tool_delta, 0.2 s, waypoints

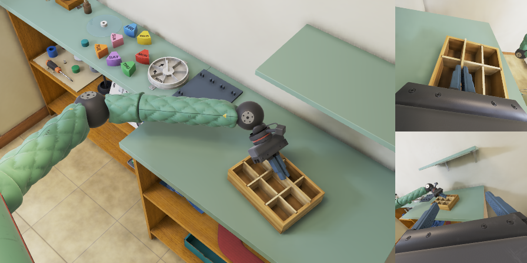R 280 900 186, 38 7 92, 92 7 -38, 110. L 260 1093 703, 50 57 -65, -79 0 -61, 4. Base. Camera 1979, 0 78 62, 100 0 0

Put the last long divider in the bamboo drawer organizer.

R500500500500500500500 L495500503500500500496
